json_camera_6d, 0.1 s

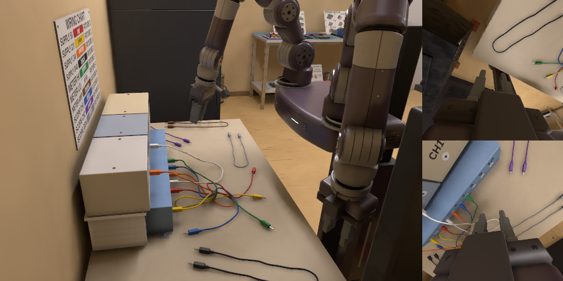R -52 -80 1185, -23 84 48, 45 -34 82, 30. L 260 188 684, 6 80 59, -55 -47 69, 32. Base. Camera 1415, 1 -90 -43
{"right": {"position": [-0.052, -0.080, 1.185], "rotation": [-0.862, -0.409, 0.300, 0.450, -0.345, 0.824], "gripper": 0.030}, "left": {"position": [0.260, 0.188, 0.684], "rotation": [-0.832, 0.368, -0.415, -0.552, -0.467, 0.691], "gripper": 0.032}, "base": [0.000, 0.000, 0.000]}

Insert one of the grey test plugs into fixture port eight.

{"right": {"position": [-0.027, -0.095, 1.235], "rotation": [-0.761, -0.467, 0.451, 0.620, -0.317, 0.718], "gripper": 0.030}, "left": {"position": [0.260, 0.188, 0.684], "rotation": [-0.832, 0.367, -0.416, -0.551, -0.467, 0.691], "gripper": 0.032}, "base": [0.000, 0.000, 0.000]}
